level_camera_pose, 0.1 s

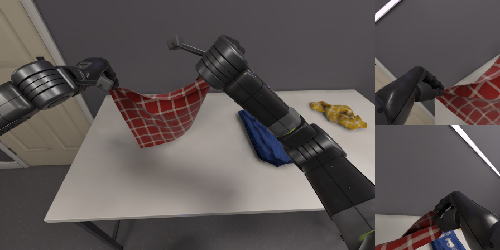R 85 236 495, -2 80 60, 41 -54 73, 0, tips 15 42 122, 21 56 125, 4 57 125, -13 52 121, -28 55 109. L -232 290 468, 8 86 51, -4 51 -86, 0, tips 14 -43 125, 24 -52 126, 4 -51 126, -13 -47 122, -27 -49 109. Base. Head -3 45. Camera 1486, 0 71 71, 100 0 0
R521559374498580560541446573000t500500500i500500500m500500500r500500500l500500500 L442572367508586551496551414000t500500500i500500500m500500500r500500500l500500500 B500500500 E500500

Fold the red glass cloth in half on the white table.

R522563374498581559543448574000t502508497i500495498m500497499 L439569369503587549486548414000t503478492i496514494m501507496l500499500
